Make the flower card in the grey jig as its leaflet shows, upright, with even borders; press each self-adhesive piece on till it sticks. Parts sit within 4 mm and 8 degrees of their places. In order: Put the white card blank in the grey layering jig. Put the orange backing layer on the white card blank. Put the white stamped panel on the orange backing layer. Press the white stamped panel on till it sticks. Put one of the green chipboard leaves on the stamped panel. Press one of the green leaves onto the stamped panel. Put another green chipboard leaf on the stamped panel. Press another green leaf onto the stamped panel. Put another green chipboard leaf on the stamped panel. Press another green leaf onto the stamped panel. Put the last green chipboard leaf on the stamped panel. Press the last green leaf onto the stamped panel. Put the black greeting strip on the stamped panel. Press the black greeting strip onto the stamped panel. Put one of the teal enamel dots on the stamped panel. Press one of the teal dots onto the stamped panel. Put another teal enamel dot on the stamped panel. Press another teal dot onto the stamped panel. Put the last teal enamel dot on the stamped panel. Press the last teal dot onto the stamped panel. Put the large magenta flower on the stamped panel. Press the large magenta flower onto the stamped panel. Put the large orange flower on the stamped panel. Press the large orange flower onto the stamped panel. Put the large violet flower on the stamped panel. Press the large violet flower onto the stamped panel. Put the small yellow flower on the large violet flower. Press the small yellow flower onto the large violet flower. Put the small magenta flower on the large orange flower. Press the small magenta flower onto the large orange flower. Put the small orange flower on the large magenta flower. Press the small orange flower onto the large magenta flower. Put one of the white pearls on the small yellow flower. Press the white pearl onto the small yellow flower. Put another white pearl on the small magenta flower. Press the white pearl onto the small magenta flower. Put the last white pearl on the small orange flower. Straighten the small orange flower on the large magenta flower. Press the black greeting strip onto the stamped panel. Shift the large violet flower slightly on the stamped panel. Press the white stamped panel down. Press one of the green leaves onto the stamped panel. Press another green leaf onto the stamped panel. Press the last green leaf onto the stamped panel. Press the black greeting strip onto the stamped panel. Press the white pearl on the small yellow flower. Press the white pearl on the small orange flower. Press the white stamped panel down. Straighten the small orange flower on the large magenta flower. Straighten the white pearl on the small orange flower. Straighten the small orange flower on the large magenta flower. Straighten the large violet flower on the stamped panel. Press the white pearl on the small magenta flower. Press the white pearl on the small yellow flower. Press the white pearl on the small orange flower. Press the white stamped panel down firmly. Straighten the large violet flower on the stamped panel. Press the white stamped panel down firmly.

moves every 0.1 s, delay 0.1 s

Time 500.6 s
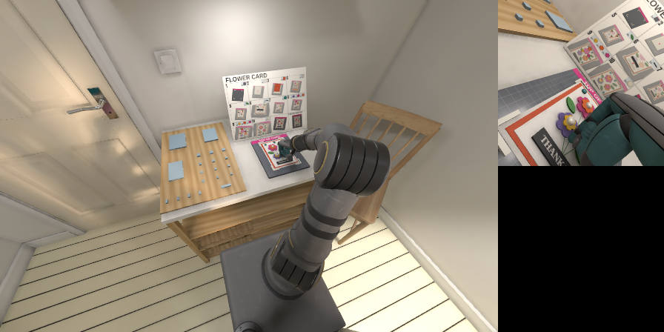C550 R540637380497600505453494588000t518537567i515538604m505537562e541549292 E482550

hold
Ri499508502
hold
Ri498508502
Ri499503501
hold
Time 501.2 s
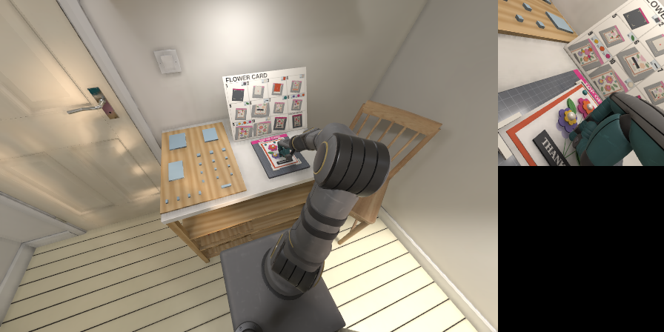C550 R539637380497600505453494588000t518537567i514541605m505537562e541549292 E482550

hold
R500493500499496499500i500502500
R500487500499492499500i500501500
R499486501499485499500i500499500
R497489502499480499500
